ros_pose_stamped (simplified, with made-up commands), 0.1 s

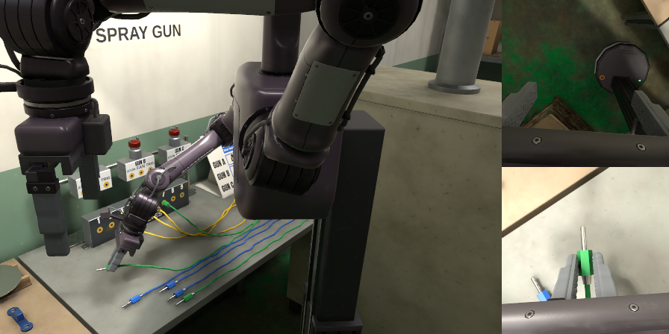R 480 -213 88, 48 14 -87, 28 -96 -1, 16. L 331 391 604, 0 0 -100, 0 -100 0, 110. Base. Camera 170 815 846, -8 -91 -40, -100 7 3
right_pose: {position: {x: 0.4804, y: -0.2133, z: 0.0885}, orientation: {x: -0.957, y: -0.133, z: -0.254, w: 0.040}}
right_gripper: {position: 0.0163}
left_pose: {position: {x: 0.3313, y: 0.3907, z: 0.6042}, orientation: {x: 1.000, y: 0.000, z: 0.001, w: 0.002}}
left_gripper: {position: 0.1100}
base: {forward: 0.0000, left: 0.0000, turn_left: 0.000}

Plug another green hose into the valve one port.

right_pose: {position: {x: 0.4853, y: -0.2377, z: 0.0908}, orientation: {x: -0.964, y: -0.062, z: -0.256, w: 0.021}}
right_gripper: {position: 0.0000}
left_pose: {position: {x: 0.3311, y: 0.3908, z: 0.6043}, orientation: {x: 1.000, y: 0.000, z: 0.000, w: 0.001}}
base: {forward: 0.0001, left: 0.0000, turn_left: 0.000}
